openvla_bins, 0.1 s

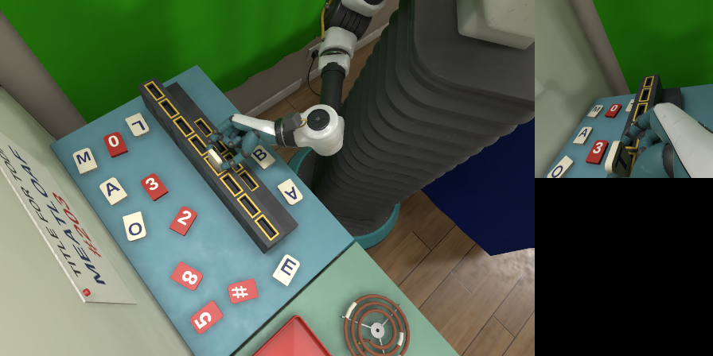R -104 -48 679, -71 66 23, -62 -75 22, 23, tips 14 21 124, 15 72 126, 6 45 66, -10 41 59, -21 41 53. Base. Camera 738, 11 -38 -92

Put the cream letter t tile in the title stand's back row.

128 128 128 128 128 128 62 128 126 128 128 130 128 128 128 128 128 128 128 128 128 128 128 128 128
